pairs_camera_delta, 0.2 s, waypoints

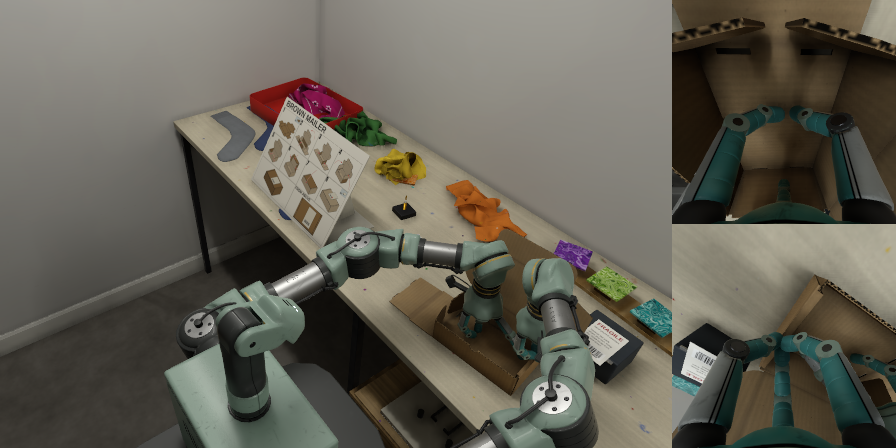R 428 280 1104, 14 75 65, -69 -39 60, 0, tips 0 -9 146, 3 1 141, -7 1 142. L 338 261 1221, 5 78 62, 26 -61 75, 76, tips 0 16 146, 10 -2 145, -97 -56 128. Base. Camera 984, 3 -77 -63

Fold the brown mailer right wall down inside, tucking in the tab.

R: position x=+2 y=+29 z=+19 rotation rx=-1.9 ry=-0.8 rz=+1.2 thumb thumb_x=+0 thumb_y=-7 thumb_z=+0 index index_x=-1 index_y=+0 index_z=+2 middle middle_x=+7 middle_y=+0 middle_z=+1 | L: position x=+2 y=+1 z=+2 rotation rx=-0.1 ry=-0.1 rz=+0.1 grip=-1 thumb thumb_x=+0 thumb_y=+0 thumb_z=+0 index index_x=+2 index_y=-4 index_z=+1 middle middle_x=+0 middle_y=+0 middle_z=+0 | base forward=+0 left=+0 turn_left=+0.0
